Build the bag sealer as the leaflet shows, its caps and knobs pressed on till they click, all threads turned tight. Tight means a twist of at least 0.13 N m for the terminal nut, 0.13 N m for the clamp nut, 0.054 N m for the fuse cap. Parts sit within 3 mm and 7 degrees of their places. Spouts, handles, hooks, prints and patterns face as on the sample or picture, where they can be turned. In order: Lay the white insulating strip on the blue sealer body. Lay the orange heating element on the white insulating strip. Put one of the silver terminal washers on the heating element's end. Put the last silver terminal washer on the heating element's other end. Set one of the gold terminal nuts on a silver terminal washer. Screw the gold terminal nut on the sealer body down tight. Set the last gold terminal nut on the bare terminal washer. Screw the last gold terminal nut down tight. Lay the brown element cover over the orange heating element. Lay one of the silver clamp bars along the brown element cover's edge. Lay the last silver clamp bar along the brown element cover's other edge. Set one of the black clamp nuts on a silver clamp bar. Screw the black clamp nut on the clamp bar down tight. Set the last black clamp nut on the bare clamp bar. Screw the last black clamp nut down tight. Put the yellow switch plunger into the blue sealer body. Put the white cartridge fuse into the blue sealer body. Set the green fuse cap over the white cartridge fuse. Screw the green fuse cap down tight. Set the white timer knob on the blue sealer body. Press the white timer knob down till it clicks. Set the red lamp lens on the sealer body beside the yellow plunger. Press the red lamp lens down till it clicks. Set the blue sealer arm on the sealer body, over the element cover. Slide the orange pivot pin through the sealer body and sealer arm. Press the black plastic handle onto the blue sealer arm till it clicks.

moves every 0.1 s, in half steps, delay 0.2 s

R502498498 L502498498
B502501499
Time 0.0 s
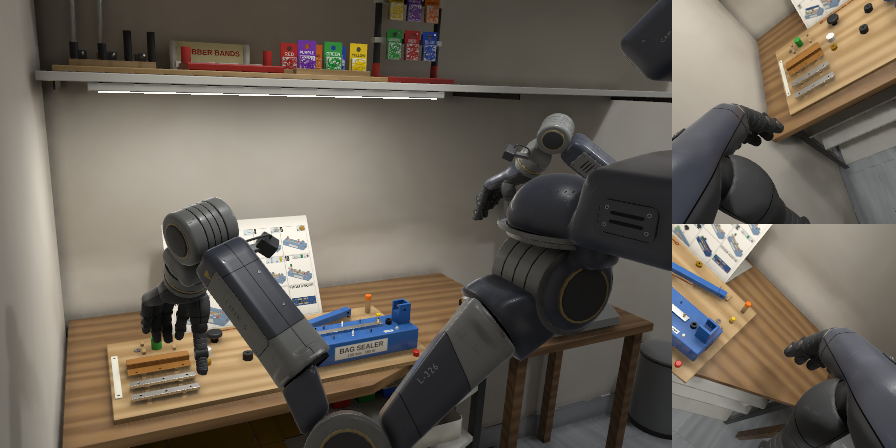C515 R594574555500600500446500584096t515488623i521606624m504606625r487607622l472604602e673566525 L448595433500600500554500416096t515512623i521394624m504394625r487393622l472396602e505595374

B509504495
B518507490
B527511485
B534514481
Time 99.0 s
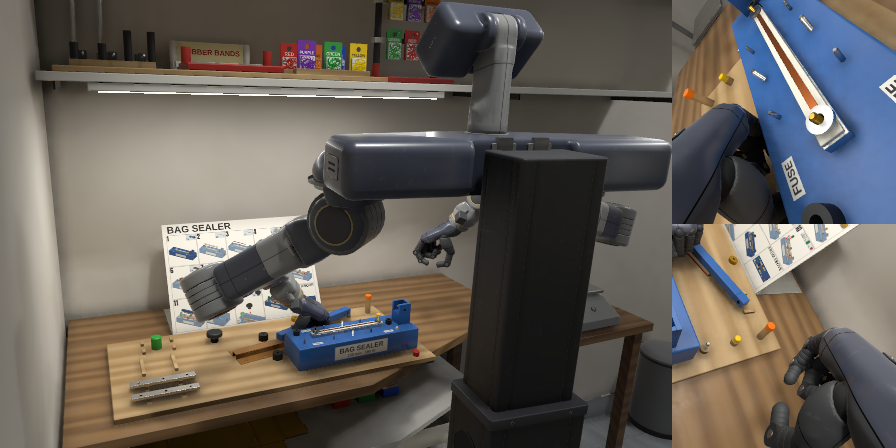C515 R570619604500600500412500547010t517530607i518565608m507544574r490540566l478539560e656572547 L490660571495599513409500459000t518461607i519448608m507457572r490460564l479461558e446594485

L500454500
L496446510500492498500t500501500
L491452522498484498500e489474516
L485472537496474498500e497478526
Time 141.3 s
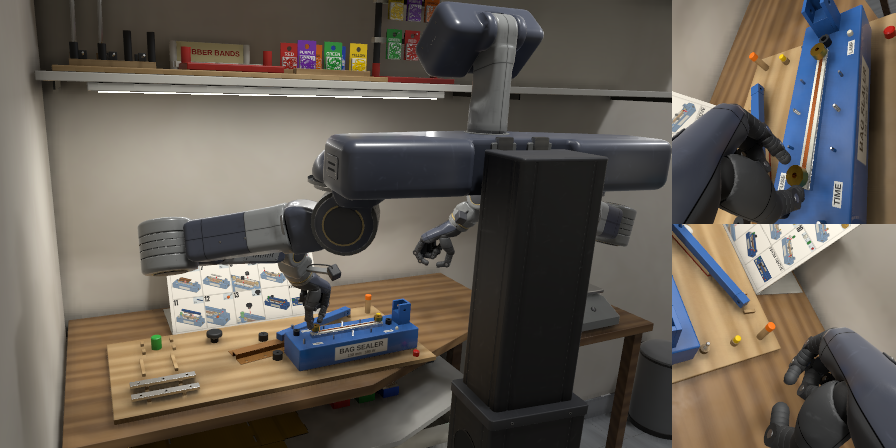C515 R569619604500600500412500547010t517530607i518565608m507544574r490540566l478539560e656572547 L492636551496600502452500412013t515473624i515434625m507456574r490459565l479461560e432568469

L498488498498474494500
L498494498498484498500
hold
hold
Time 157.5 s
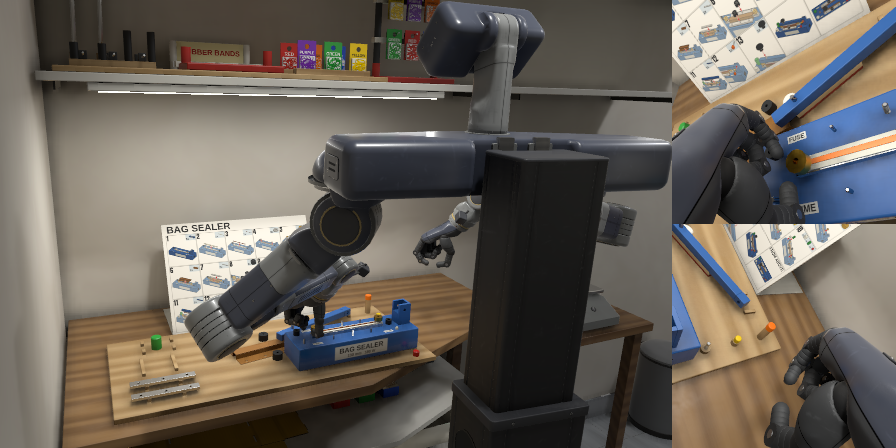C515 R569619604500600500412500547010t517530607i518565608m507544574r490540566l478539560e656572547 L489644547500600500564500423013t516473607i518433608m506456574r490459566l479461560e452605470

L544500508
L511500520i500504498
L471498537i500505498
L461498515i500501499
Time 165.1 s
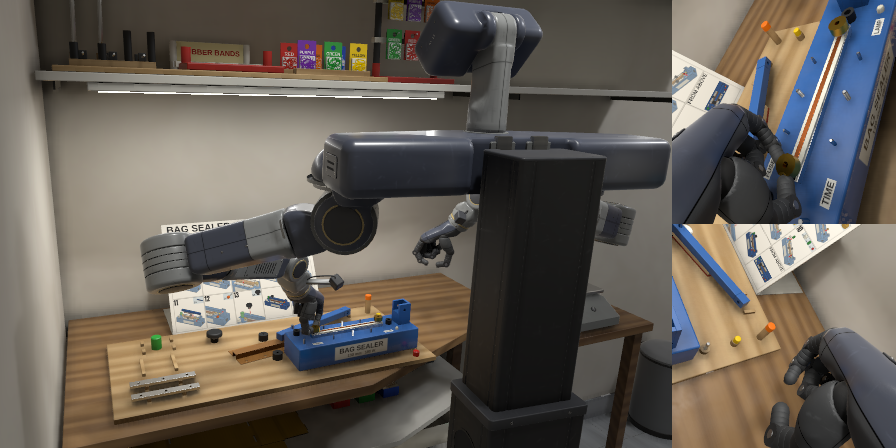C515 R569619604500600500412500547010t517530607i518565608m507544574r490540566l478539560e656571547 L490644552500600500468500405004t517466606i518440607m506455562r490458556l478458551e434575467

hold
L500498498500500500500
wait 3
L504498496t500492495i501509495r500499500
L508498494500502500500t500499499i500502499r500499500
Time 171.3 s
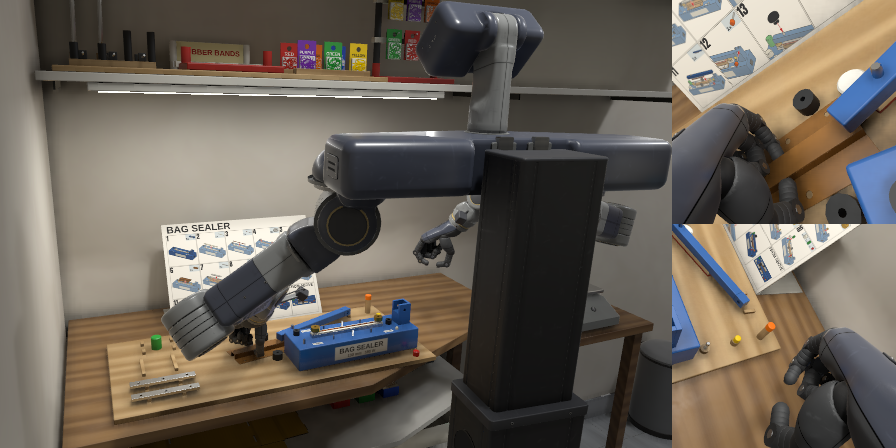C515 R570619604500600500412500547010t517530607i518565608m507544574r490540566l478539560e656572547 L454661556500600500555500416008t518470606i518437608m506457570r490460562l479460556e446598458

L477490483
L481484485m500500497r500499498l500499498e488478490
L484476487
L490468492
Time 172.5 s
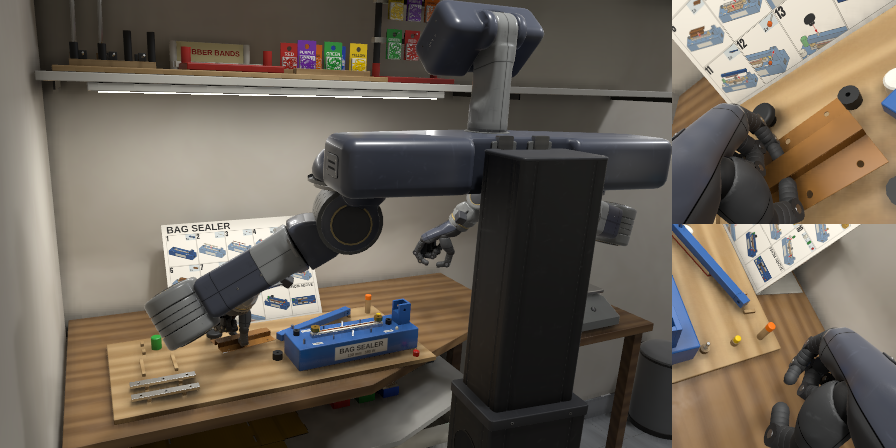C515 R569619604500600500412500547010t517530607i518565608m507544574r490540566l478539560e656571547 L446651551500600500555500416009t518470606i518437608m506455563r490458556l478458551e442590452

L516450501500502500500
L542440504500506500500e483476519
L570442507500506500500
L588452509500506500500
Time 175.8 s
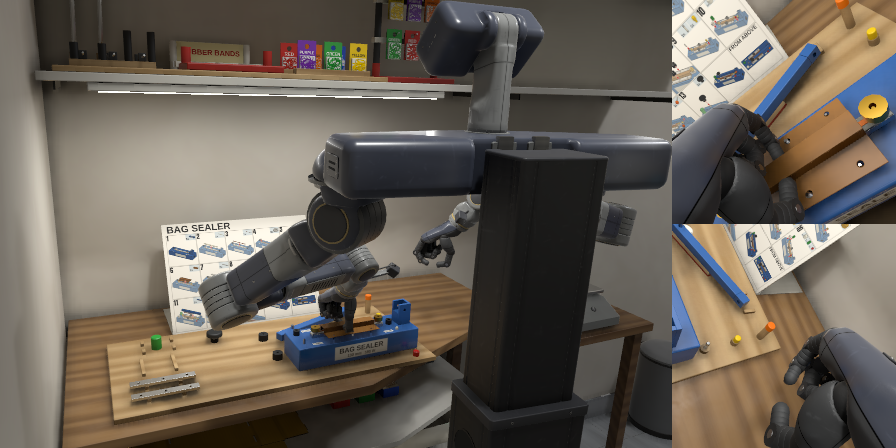C515 R570619604500600500412500547010t517530607i518565608m507544574r490540566l478539560e656571547 L508645559502600500540500408009t518470606i518437608m506455563r490458556l478458551e453599489

L498504498
L498508498
L500508498
L500508498
hold
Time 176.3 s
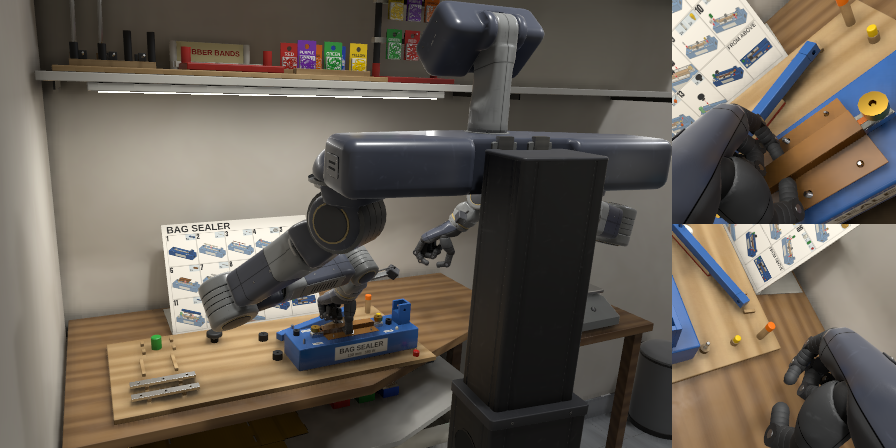C515 R570619604500600500412500547010t517530607i518565608m507544574r490540566l478539560e656571547 L508646559501600501540500408009t518470606i518437608m506455563r490458556l478458551e453600489

hold
Lt500492496i502510495r500499500
Lt500497499i501504499
Lt500501500i500499500r500501500
Lt500502500i500498500r500501500
Lt499504500i499496500
Lt499505500i499496500
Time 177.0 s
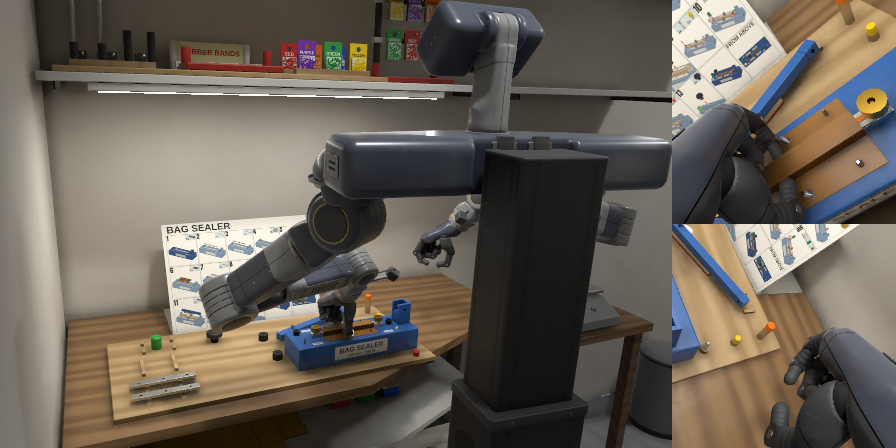C515 R570619604500600500412500547010t517530607i518565608m507544574r490540566l478539560e656571547 L508647559501600501540500408010t518471607i518437608m506455563r490458556l478458551e453600488

Li499496500
Lt500501500
Li500498500
Li500498500
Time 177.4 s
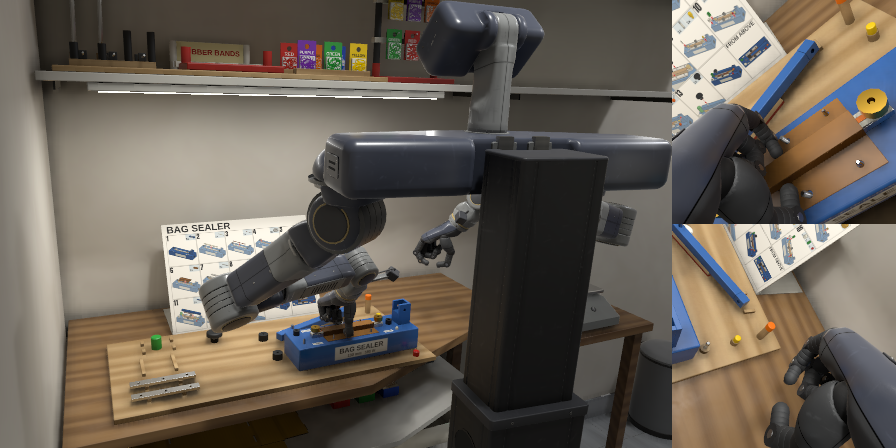C515 R570619604500600500412500547010t517530607i518565608m507544574r490540566l478539560e656571547 L508647559501600501540500408018t517476607i517432608m506455563r490458556l478458551e453600488

L500498498
hold
Lm500501502r500500501l500501501
Li500501500m500501505r500502503
Lm500502507r500501506l500501504
L498496498m500501507r500501504l501502505
L494478496m500500506r500500503l501501506
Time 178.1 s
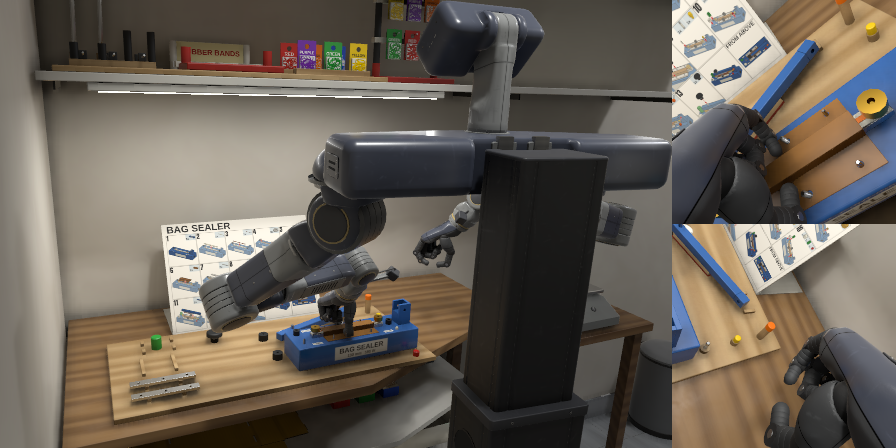C515 R570619604500600500412500547010t517530607i518565608m507544574r490540566l478539560e656571547 L508647559501600501540500408017t517475607i517430608m506456565r490459557l478459551e453600488

L484460491r500500502l500500503e484482499
L457458480498500500500m500500502r500500502l500500503e467472475
L431466469m500500501r500500502e456470442
L415480463498500498500m500500501r500500502e453468420
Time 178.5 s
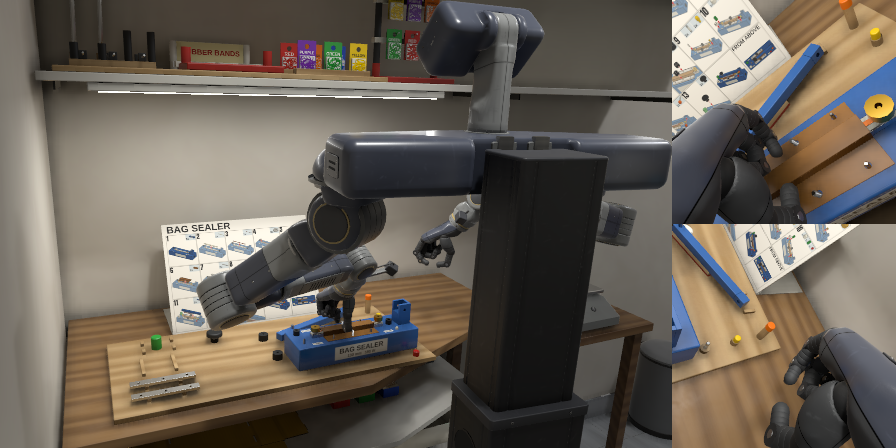C515 R570619604500600500412500547010t517530607i518565608m507544574r490540566l478539560e656571547 L506642558501600501540500408016t517475607i517431608m506456573r490460562l478461557e451598488

L409492459496500498500r500500502l501500501e457466408
L407500459r500500502e468464405
L409504461498500500500e477462407
L409506463498500500500e485460411
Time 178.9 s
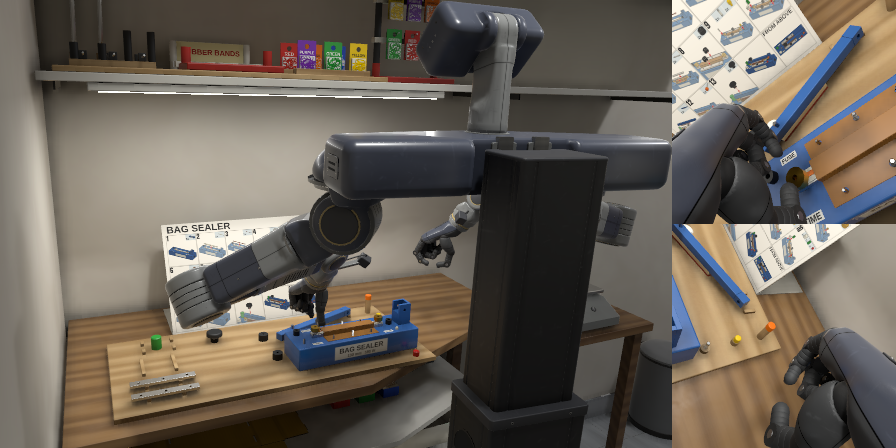C515 R570619604500600500412500547010t517530607i518565608m507544574r490540566l478539560e656572547 L489638551502600498540498408016t517475607i517431608m506457574r490460565l478461559e441591471

L409510461496500500500e491458418
L409514461e497458426
L411514461498500500500e500458434
L411514461498500500500e502458444
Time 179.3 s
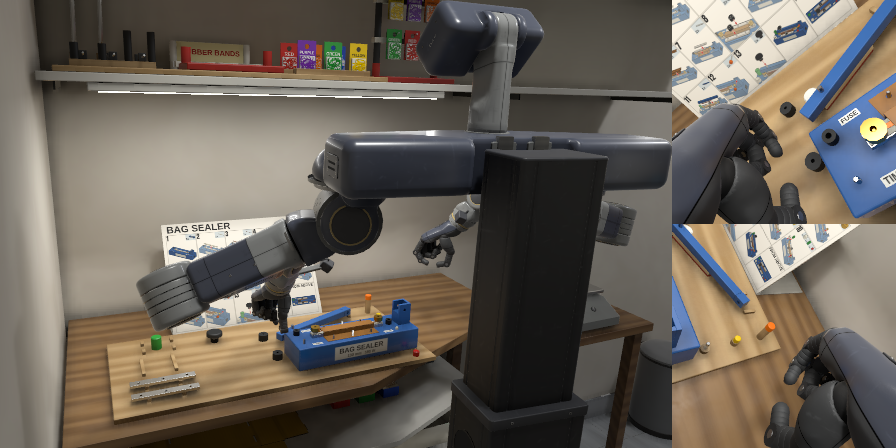C515 R570619604500600500412500547010t517530607i518565608m507544574r490540566l478539560e656571547 L468639542503600496540495408016t517475607i517431608m506456574r490460566l479461560e438582451

L411516463498500500500e502458454
L411518463498500500500
L411520461496498500500
L411520461
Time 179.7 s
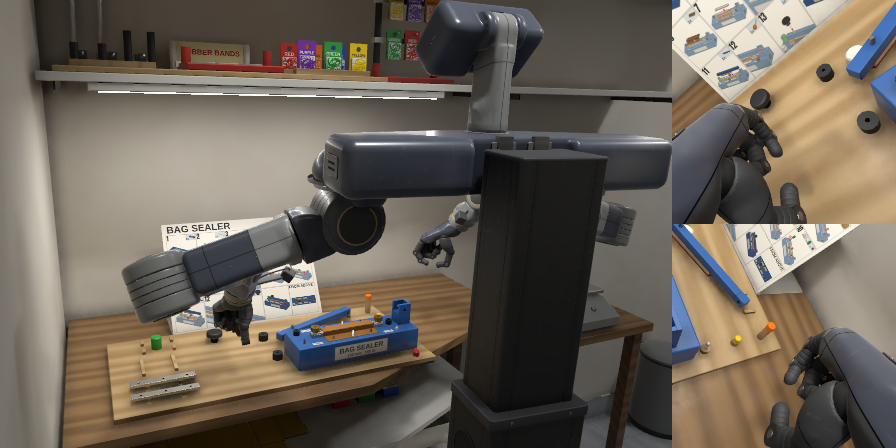C515 R569619604500600500412500547010t517530607i518565608m507544574r490540566l478539560e656572547 L448643534503600495540494408016t517475607i517431608m506456574r490460566l479461560e438573437

L413520463498500498500
L419520465e494466500
L427520467498500500500
L439518472
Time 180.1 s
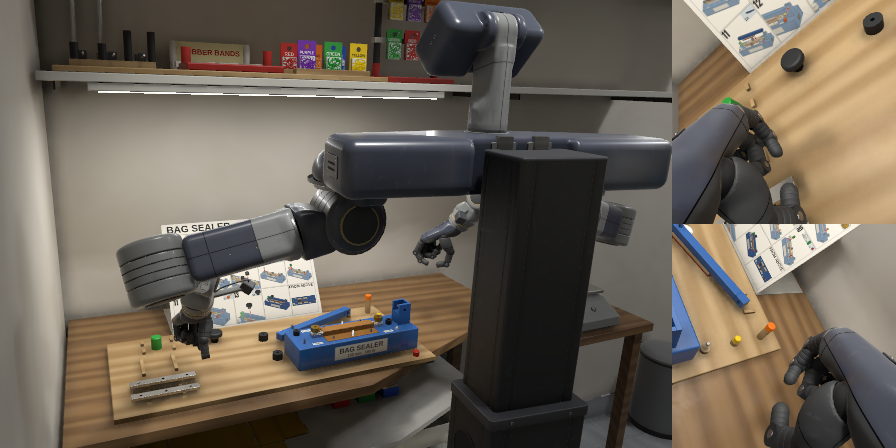C515 R569619604500600500412500547010t517530607i518565608m507544574r490540566l478539560e656571547 L428648525504600492540491409016t517475607i517431608m506456574r490460566l479461560e438565432

L453514478
L467514485498500500500
L478512489
L492506494
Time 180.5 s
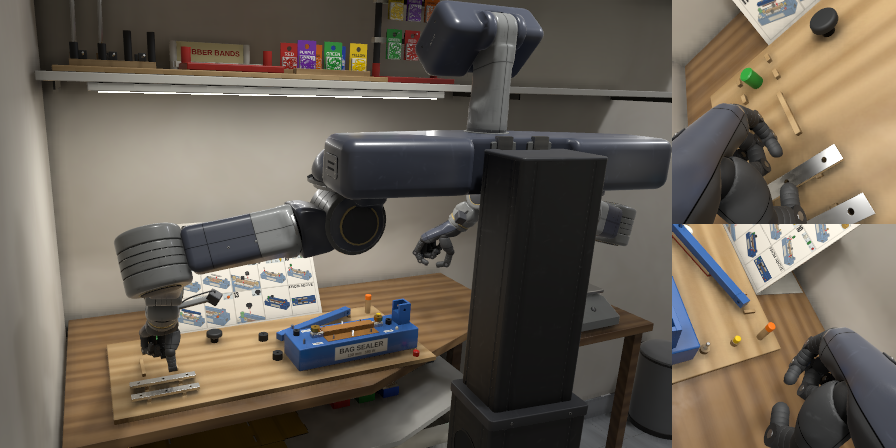C515 R569619604500600500412500547010t517530607i518565608m507544574r490540566l478539560e656571547 L414652519505600491540490409016t517475607i517431608m506456574r490460566l479461560e438562432

hold
L502498498
hold
L502500498500500502500t500499500
L504510498496496512500t500497499i500503499m500500499r500500499l500500499
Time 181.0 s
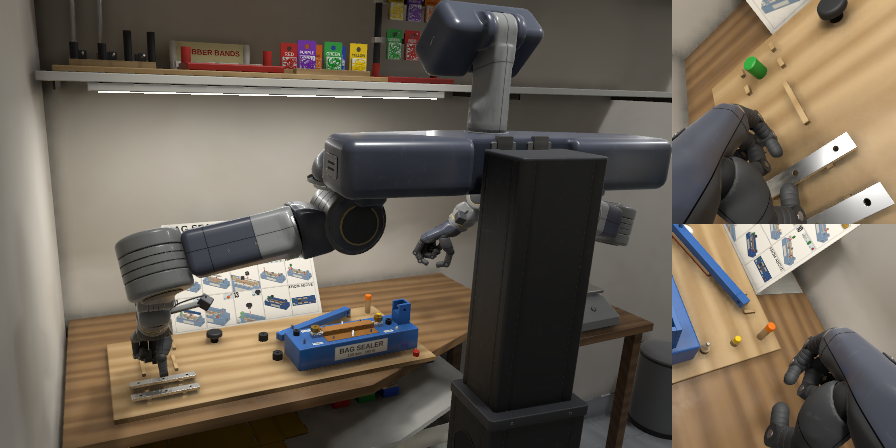C515 R569619604500600500412500547010t517530607i518565608m507544574r490540566l478539560e656571547 L411654518505599490540489409016t517475607i517431608m506456574r490460566l479461560e438564432

L506520500491494520500t500498500i500502500m500500501r499500500l500501500e491500520
L504522502493496516500t500496499i501504499m500500499r500500499l500500499e493508518
L502520500t500500501i500501500m500500501r500500501l500500501
Lt500497499i500504499m500500499r500500499l500500499
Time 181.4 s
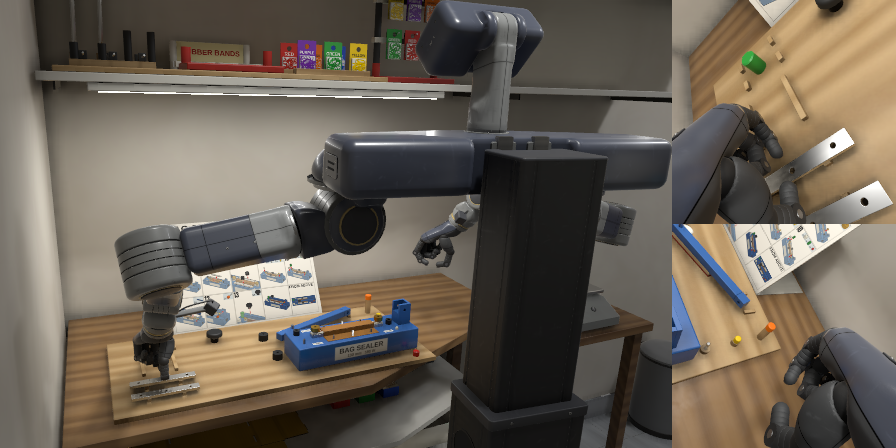C515 R569619604500600500412500547010t517530607i518565608m507544574r490540566l478539560e656571547 L411656518497599487543490410013t517473606i517433607m506457574r490460565l479461559e437563434

Lt500501500i500499500m500500501r500500501l500500501
hold
Li500498501
L502500500
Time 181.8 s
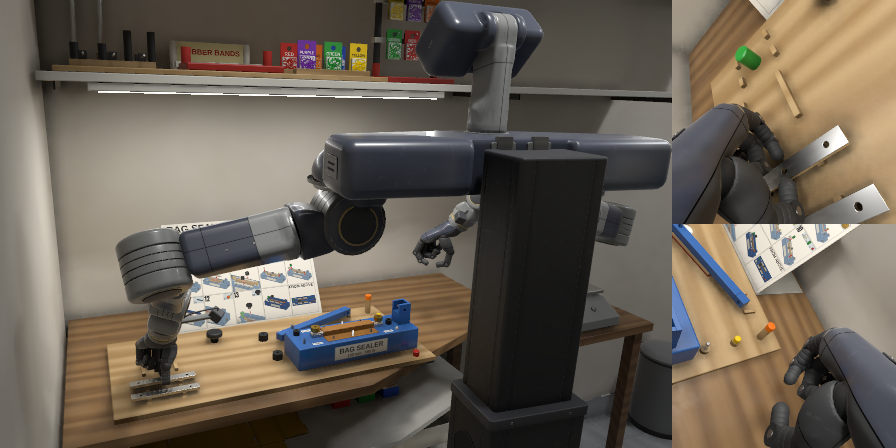C515 R569619604500600500412500547010t517530607i518565608m507544574r490540566l478539560e656572547 L411659518494599486544490411011t517471606i518435607m506457574r490460566l479461559e437565435

hold
Lt500495500i500505500
hold
Li500505500
Li501505500
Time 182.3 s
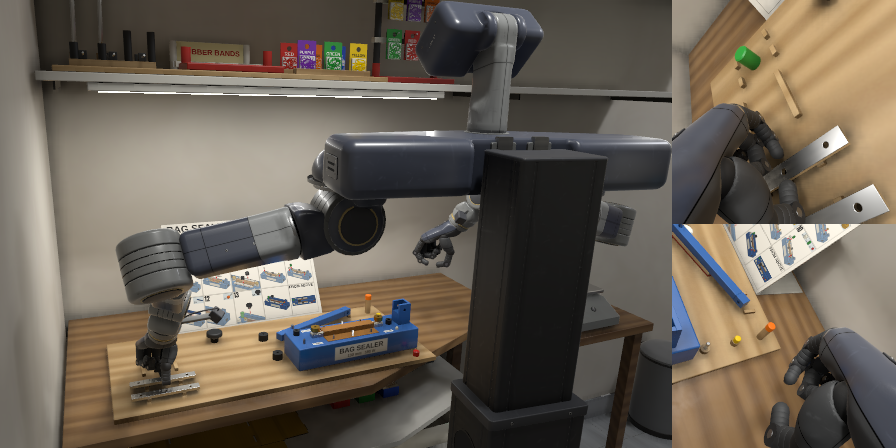C515 R569619604500600500412500547010t517530607i518565608m507544574r490540566l478539560e656572547 L411659518494599486544490411011t517472606i518434608m506457575r490460566l478461560e437565435

Li501505500
Lt500502500i500502499m500500499l500500499
Lt501498498i501503497m500500497r500500498l500500498
Lt501494497i501505496r500500497l501500497
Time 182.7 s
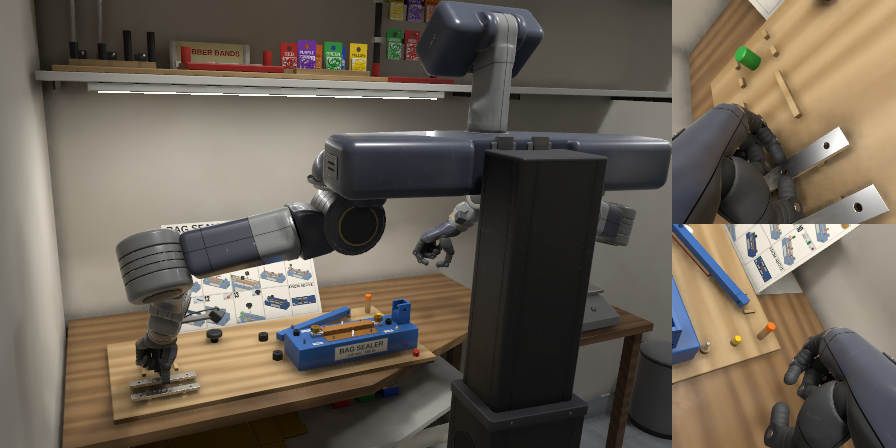C515 R569619604500600500412500547010t517530607i518565608m507544574r490540566l478539560e656572547 L411659518494599486544490411006t517469607i518439609m506457575r490460566l478461560e437565435

Lt501493497m500500497
L502494498t500492497i501508497m500500497r500500497l501499497
L500490498m500500497r500500497
L500486498t500492496m500500497l501500498
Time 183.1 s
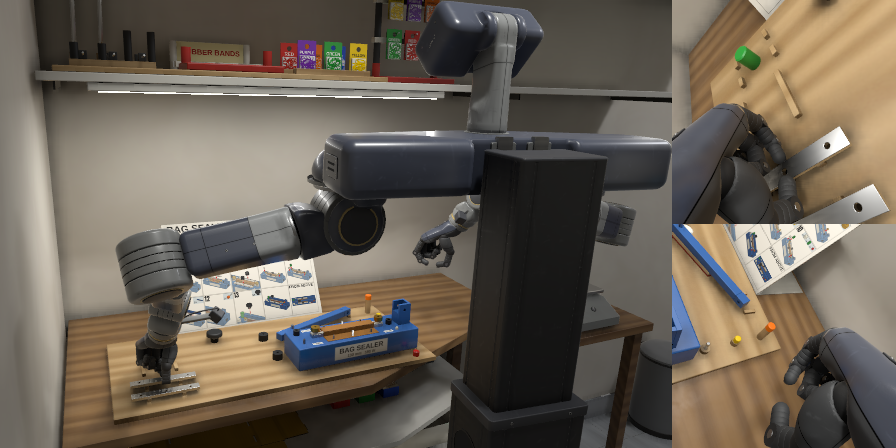C515 R569619604500600500412500547010t517530607i518565608m507544574r490540566l478539560e656572547 L411659518494599486544490411006t518468606i518439608m506457572r490460564l479461557e437565435

L502480498m500500497r500500497l500500498
L502474498
L502476498m500500497r500499497l500500498
hold
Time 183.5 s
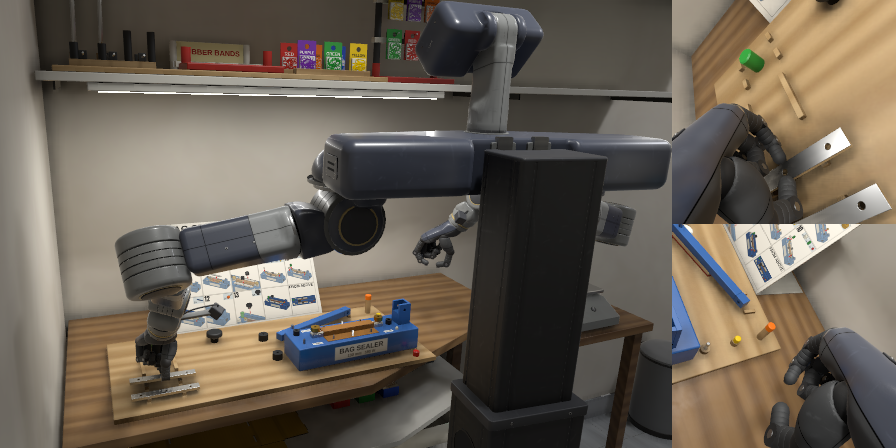C515 R569619604500600500412500547010t517530607i518565608m507544574r490540566l478539560e656572547 L411656518494599486544490411005t518468607i518440608m506456568r490460561l479460555e437563435

Li502509496m500500497r500499498l500499498
hold
hold
Lt501492496m500499499r499499499l500499499
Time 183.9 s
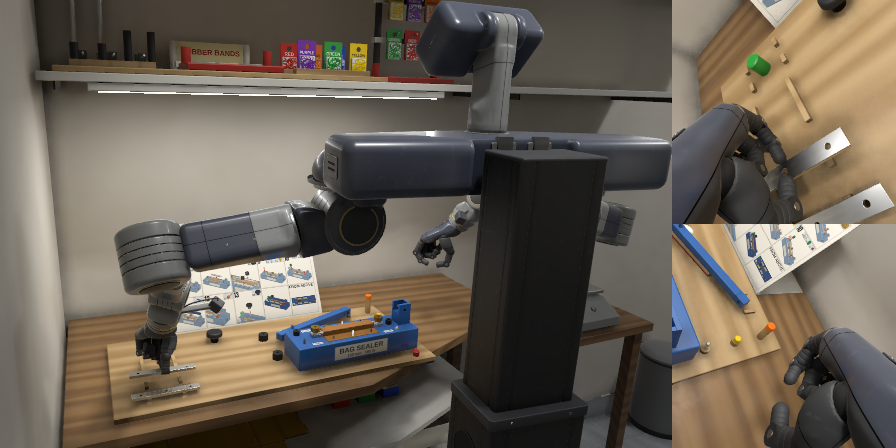C515 R569619604500600500412500547010t517530607i518565608m507544574r490540566l478539560e656572547 L411654518494599486544490411005t518468607i518440609m506456565r490459558l479460553e437561434

hold
L502498500
Lm500499500r500498499
hold
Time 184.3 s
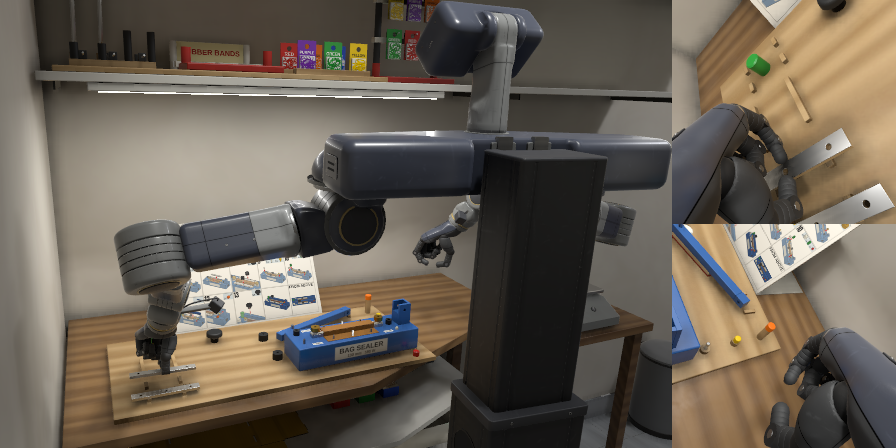C515 R569619604500600500412500547010t517530607i518565608m507544574r490540566l478539560e656572547 L411654518494599486544490411006t518468607i519440609m506456563r490458557l478459551e437562434

hold
L514480505
L528462511
L551460522e498490502
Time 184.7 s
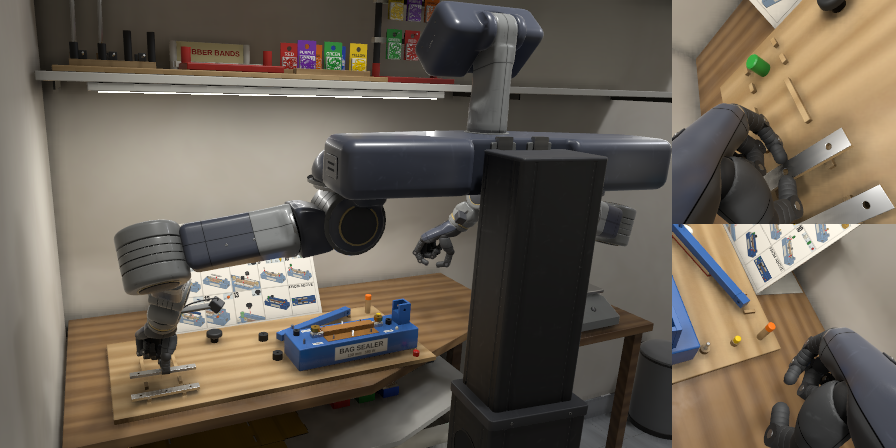C515 R569619604500600500412500547010t517530607i518565608m507544574r490540566l478539560e656572547 L411653518495599486544490411006t518468607i519440609m506455563r490457556l478458551e437562434

L573464535502500498500e493498516
L585470541
L587476541
L588478543500500498500
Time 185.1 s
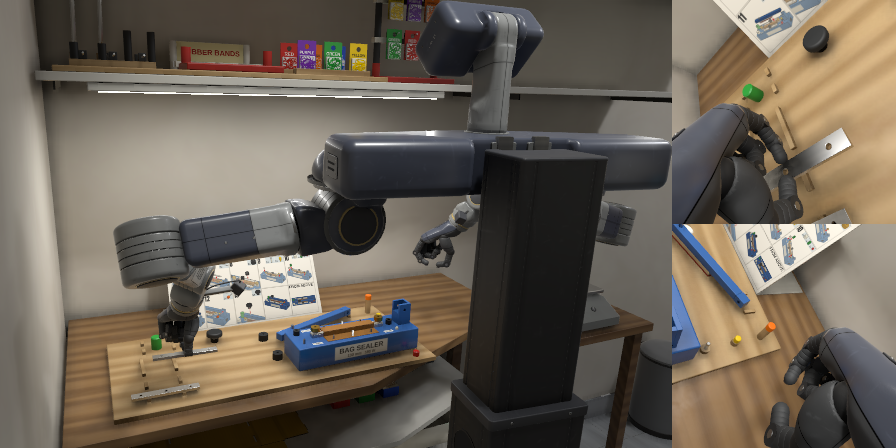C515 R569619604500600500412500547010t517530607i518565608m507544574r490540566l478539560e656572547 L424645524495599487544490411006t518468607i519440609m506455563r490457556l478458551e437560435

L590480543e488526552
L588482543e488524564
L588486543500502498500e489524570
L590486543e491526574
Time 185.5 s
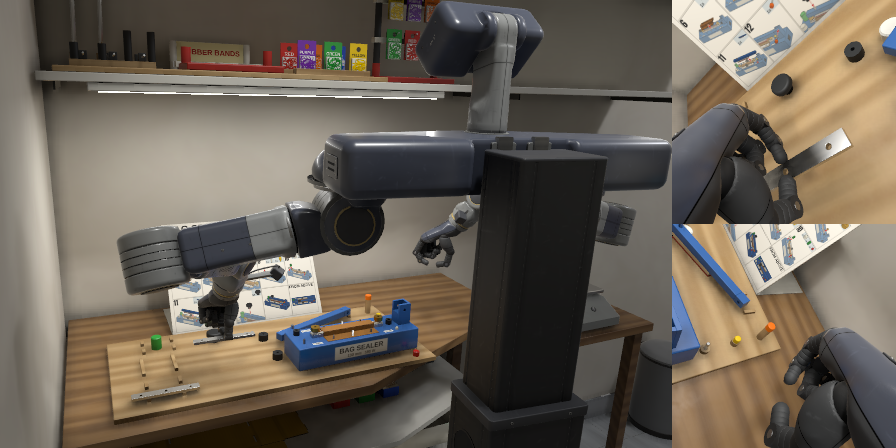C515 R569619604500600500412500547010t517530607i518565608m507544574r490540566l478539560e656571547 L444640534496599487544490411006t518468607i519440609m506455563r490457556l478458551e435565443

L591486541500500498500e497528584
L591488541e503528590
L590490543e506526594
L590490543502502498500e516524597
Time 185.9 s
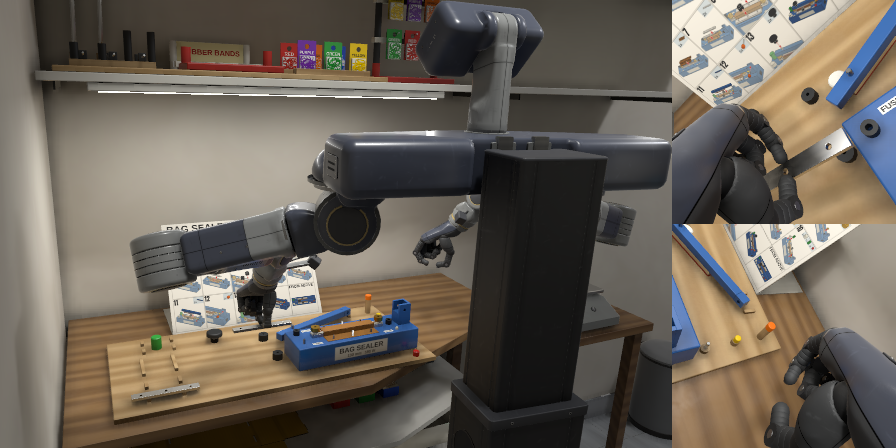C515 R569619604500600500412500547010t517530607i518565608m507544574r490540566l479539560e656572547 L464638544497599487543489411006t518468607i519440609m506455563r490457556l478458551e433571459

L590492543e524524597
L588494543e534524599
L589496541500500498500e540520596
L583500539e545514588
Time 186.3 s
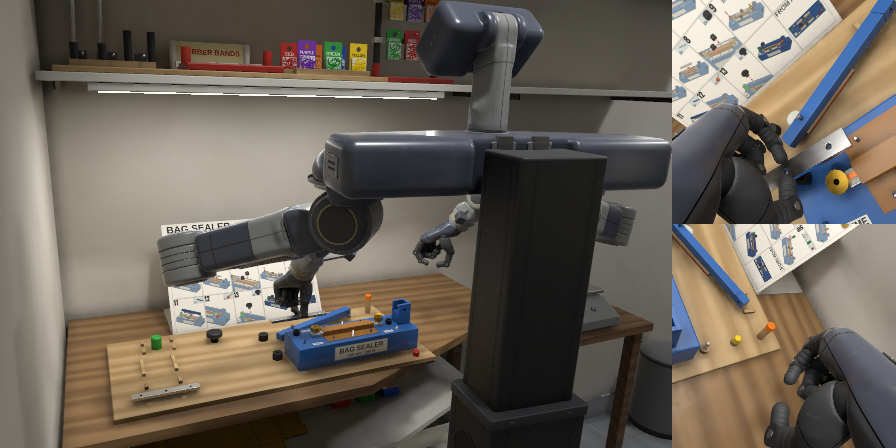C515 R569619604500600500412500547010t517530607i518565608m507544574r490540566l478539560e656571547 L484636555498599488543490410006t518468607i519440609m506455563r490457556l478458551e436577481

L577502535502500498500e545512576
L565506528
L551510524
L533512515
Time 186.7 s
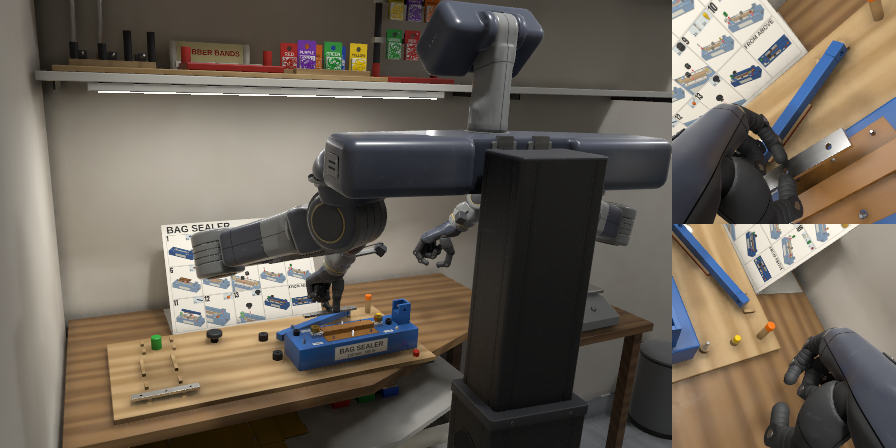C515 R570619604500600500412500547010t517530607i518565608m507544574r490540566l478539560e656571547 L502636564499599488543490410006t518468607i519440609m506455563r490457556l478458551e446580500

L518512509
L506508502
hold
hold
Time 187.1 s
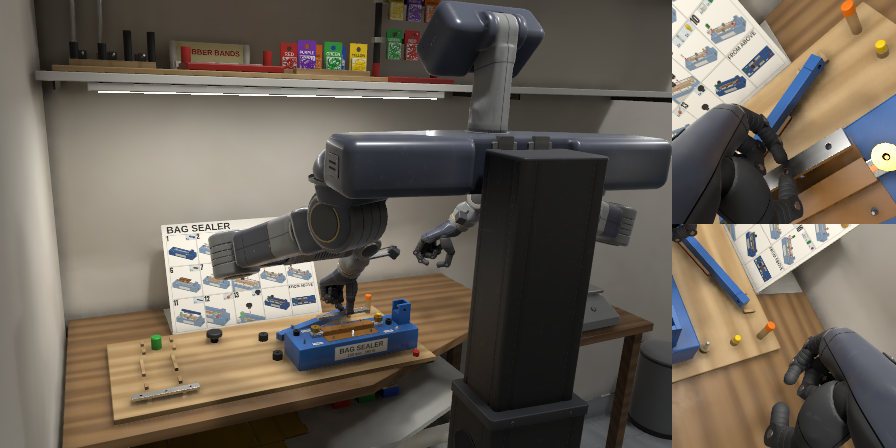C515 R570619604500600500412500547010t517530607i518565608m507544574r490540566l478539560e656571547 L508639567499599488543490410006t518468607i519440609m506455563r490457556l478458551e452583507

hold
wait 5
L498508496498496504500
L498514494498492506500
L500510496
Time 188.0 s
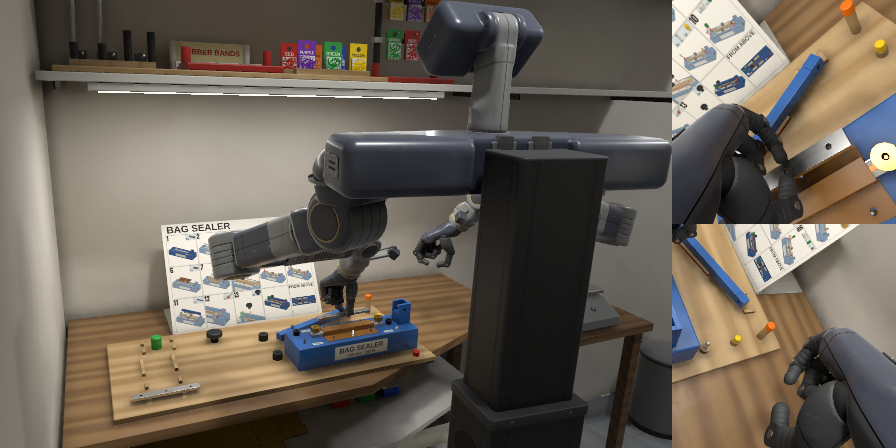C515 R570619604500600500412500547010t517530607i518565608m507544574r490540566l478539560e656571547 L508640567499599488543490410006t518468607i519440609m506455563r490457556l478458551e452583507

L498502498500498502500
hold
Lt502493496i501509494
hold
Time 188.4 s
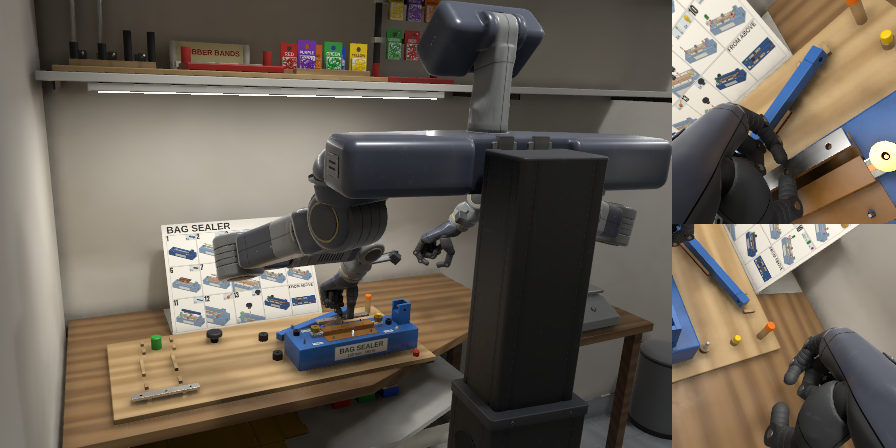C515 R570619604500600500412500547010t517530607i518565608m507544574r490540566l478539560e656571547 L508642566497599487546490412006t518468607i519440609m506455563r490457556l478458551e454584508

L502502498
L502504498
L500506498
L500508498t500494497i500507496
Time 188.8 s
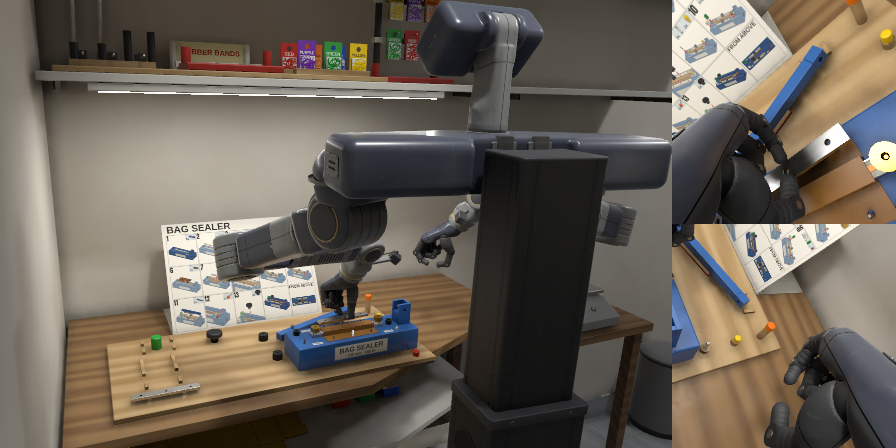C515 R570619604500600500412500547010t517530607i518565608m507544574r490540566l478539560e656571547 L508642567497599487546490412006t520468607i519440608m506455563r490457556l478458551e454584509

L500508498t500496498i500505497
L500506496t499497498i500504498r500500501e502496504
Lt499495497i500505498
Li501506498
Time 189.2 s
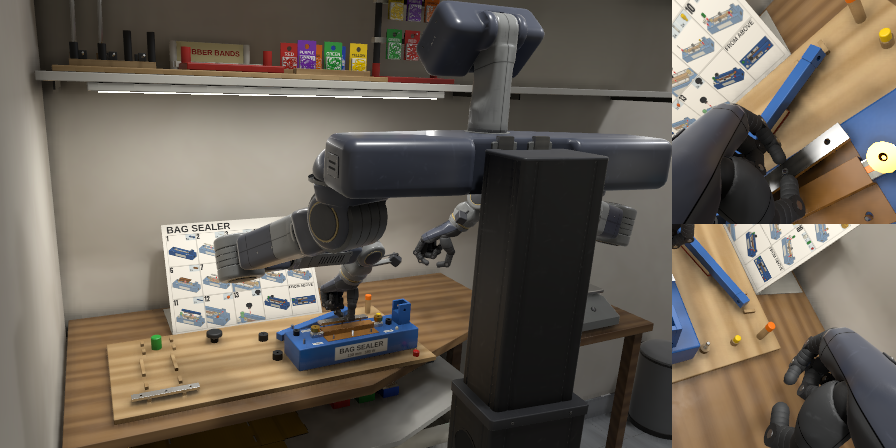C515 R570619604500600500412500547010t517530607i518565608m507544574r490540566l478539560e656571547 L508643567497599487546490412006t520468607i518440607m506455563r490457556l478458551e455585508

Lt499494497r500500499
Lt499493497i501507497
L498502496498502500500t499492496i501508496
L496496496500512498500
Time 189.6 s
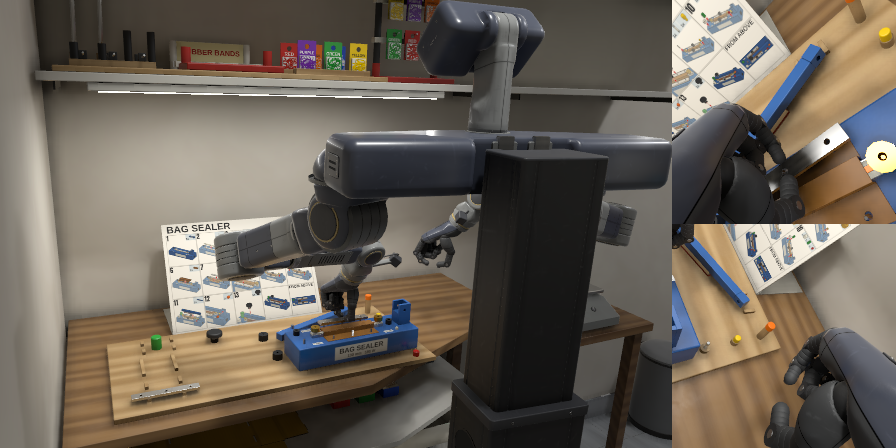C515 R570619604500600500412500547010t517530607i518565608m507544574r490540566l478539560e656571547 L508643567497599487546490412006t519468607i518440608m506455563r490457556l478458551e455584509

L496488494502520494500
L496488494502514496500t500492496
L498494496
hold
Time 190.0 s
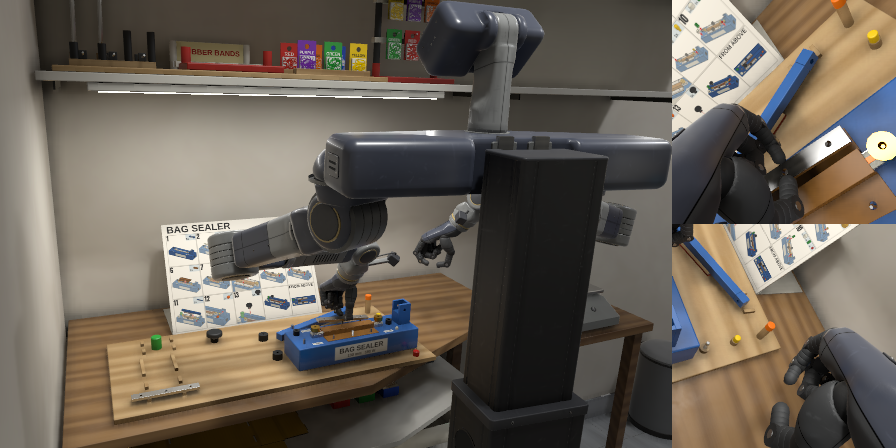C515 R570619604500600500412500547010t517530607i518565608m507544574r490540566l478539560e656571547 L508642566498599488538490408006t519468607i518440608m506455563r490457556l478459551e452583506

hold
hold
hold
L500500498502496496500
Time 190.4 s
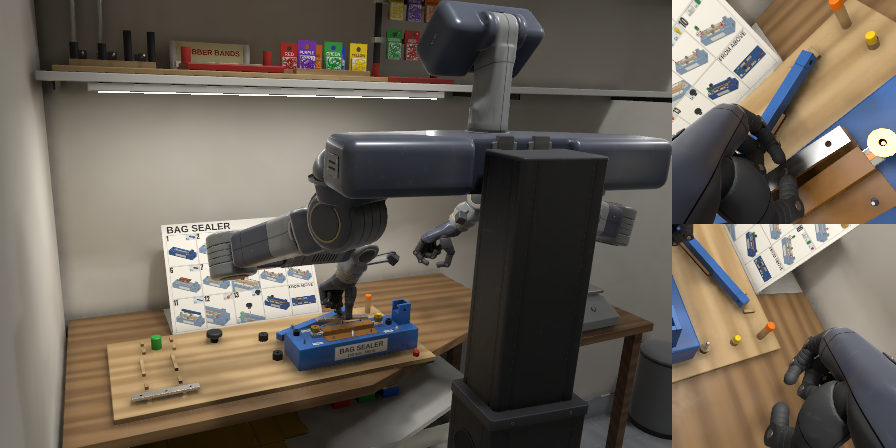C515 R570619604500600500412500547010t517530607i518565608m507544574r490540566l478539560e656571547 L508642566498599488537490408006t519468607i518440608m506455563r490457556l478459551e451583506

L502502498502494492500
L502506498502496494500
L498508500
L498506498
